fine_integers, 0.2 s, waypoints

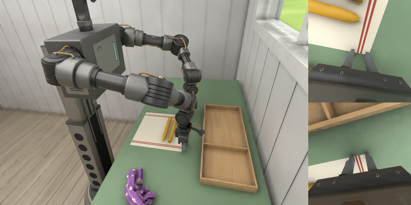R 517 -86 13, 0 0 -100, 0 -100 0, 32. L 516 183 13, 0 0 -100, 0 100 0, 32. Base. Camera 599 -807 746, -26 81 -53, 96 26 -7
51670,-8637,1296,31413,-53,7,3192,51613,18251,1301,-3,31393,-3,3165,0,0,0

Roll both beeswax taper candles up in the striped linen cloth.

51587,-8612,980,31413,-53,4,2192,51649,18269,1084,10,31407,-17,2166,1,0,1
